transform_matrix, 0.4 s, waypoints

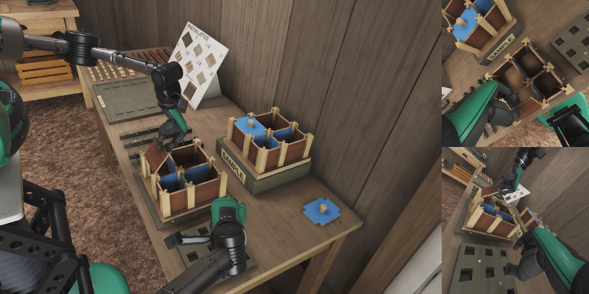R 442 -254 112, 18 30 -94, 46 82 35, 19, tips 15 23 125, 15 71 125, 6 43 74, -10 41 66, -21 39 59. L 404 31 160, -58 5 -81, -81 -1 58, 1, tips 15 -39 124, 24 -55 125, 6 -55 125, -10 -42 56, -22 -42 51. Base. Camera 190 -638 703, 42 67 -61, 87 -48 6
right matrix: -0.868 0.463 0.181 0.442 0.497 0.816 0.295 -0.254 -0.011 0.346 -0.938 0.112; gripper: 0.019; thumb: 0.015 0.023 0.125; index: 0.015 0.071 0.125; middle: 0.006 0.043 0.074; ring: -0.010 0.041 0.066; little: -0.021 0.039 0.059
left matrix: -0.021 -0.812 -0.583 0.404 -0.999 -0.013 0.053 0.031 -0.050 0.584 -0.810 0.160; gripper: 0.001; thumb: 0.015 -0.039 0.124; index: 0.024 -0.055 0.125; middle: 0.006 -0.055 0.125; ring: -0.010 -0.042 0.056; little: -0.022 -0.042 0.051
base: 0.000 0.000 0.000

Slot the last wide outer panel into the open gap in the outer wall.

right matrix: -0.868 0.463 0.181 0.442 0.497 0.816 0.295 -0.254 -0.011 0.346 -0.938 0.113; middle: 0.006 0.044 0.075; little: -0.022 0.040 0.059
left matrix: -0.013 -0.821 -0.570 0.404 -1.000 0.008 0.012 0.035 -0.005 0.570 -0.821 0.158; gripper: 0.000; thumb: 0.016 -0.053 0.119; index: 0.022 -0.048 0.123; middle: 0.005 -0.049 0.122; ring: -0.011 -0.043 0.056; little: -0.021 -0.041 0.051
